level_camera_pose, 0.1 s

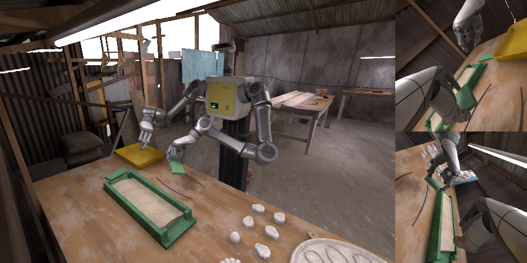R -290 391 864, -28 84 -46, 44 -32 -84, 14, tips 15 29 134, 16 72 135, 7 47 80, -11 43 71. L -111 436 798, -21 96 -21, 91 27 31, 33, tips 13 -17 134, 14 -84 135, 7 -49 68, -11 -47 61. Base. Camera 1382, 0 33 94, 100 0 0
R427598466472584454544468416014t500500500i500500500m500500500r500500500 L472609450479596479591527531033t500500500i500500500m500500500r500500500 B500500500

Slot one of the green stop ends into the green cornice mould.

R430597464479582446547461421014 L470608449467593483592536517018t510459488i507539488r500501500
